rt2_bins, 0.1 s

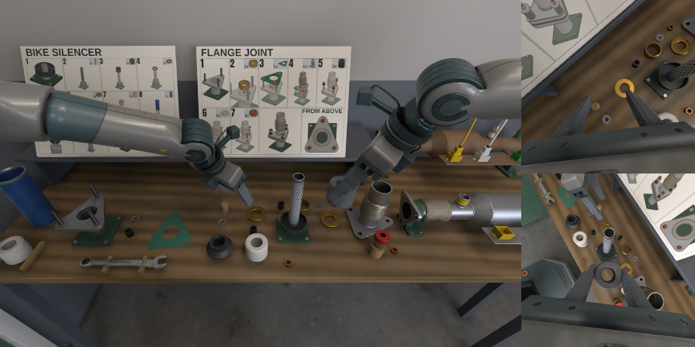R 543 -173 219, 25 31 -92, 79 -62 0, 56. L 661 68 82, 34 -24 -91, -57 -82 0, 80. Base. Head 0 40. Camera 141 -1 594, 77 0 -64, 0 -100 0

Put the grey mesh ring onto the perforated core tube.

0 136 140 137 128 128 123 163 128 128 128 128 128 128 96 128 128 128 128 128
